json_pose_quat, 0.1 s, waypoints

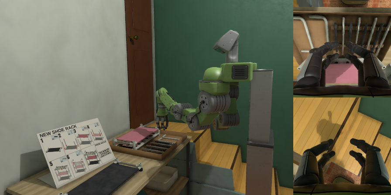R 332 -672 894, 26 -49 -83, -88 -47 0, 40, tips 18 -28 147, 18 28 147, -18 28 147, -18 -28 147. L 528 -181 929, 0 0 -100, 1 100 0, 14, tips 18 15 147, 18 -15 146, -18 -16 147, -18 16 147. Base. Camera -138 1233 1373, 49 -86 -14, -87 -49 -3
{"right": {"position": [0.332, -0.672, 0.894], "rotation": [0.151, 0.821, -0.491, 0.250], "gripper": 0.040, "thumb": [0.018, -0.028, 0.147], "index": [0.018, 0.028, 0.147], "middle": [-0.018, 0.028, 0.147], "ring": [-0.018, -0.028, 0.147]}, "left": {"position": [0.528, -0.181, 0.929], "rotation": [0.001, -0.007, -1.000, 0.001], "gripper": 0.014, "thumb": [0.018, 0.015, 0.147], "index": [0.018, -0.015, 0.146], "middle": [-0.018, -0.016, 0.147], "ring": [-0.018, 0.016, 0.147]}, "base": [0.000, 0.000, 0.000]}

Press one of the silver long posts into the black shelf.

{"right": {"position": [0.331, -0.672, 0.894]}, "left": {"position": [0.530, -0.177, 0.887], "rotation": [0.004, -0.004, -1.000, 0.001], "middle": [-0.018, -0.015, 0.146], "ring": [-0.018, 0.015, 0.146]}}
